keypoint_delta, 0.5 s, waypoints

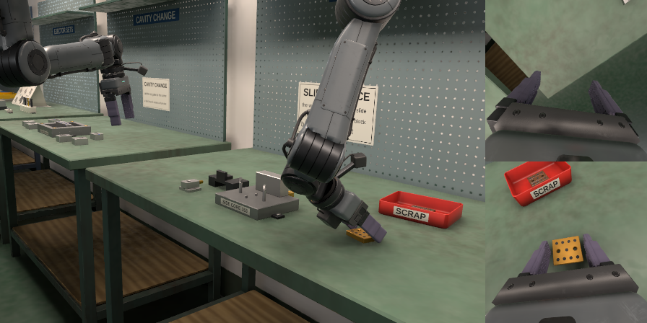R 260 317 873, 69 64 35, 45 0 -89, 65. L -360 157 1358, 15 98 8, -14 10 -99, 94. Base. Camera 336, 0 20 98, 100 -2 0

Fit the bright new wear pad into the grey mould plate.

R501496500509500482490500520 L500500500 B500500500
